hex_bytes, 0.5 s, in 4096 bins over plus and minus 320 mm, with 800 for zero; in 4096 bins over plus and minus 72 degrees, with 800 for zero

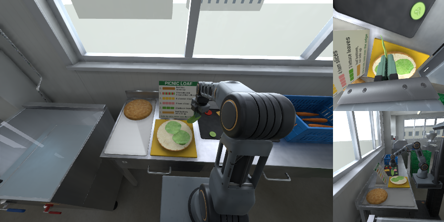R 189 508 463, 0 100 0, 45 0 -89, 3. Base. Camera 648, 0 72 70, 100 0 0

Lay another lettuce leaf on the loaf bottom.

4AB69D7AF8087FC9D3F06800800800
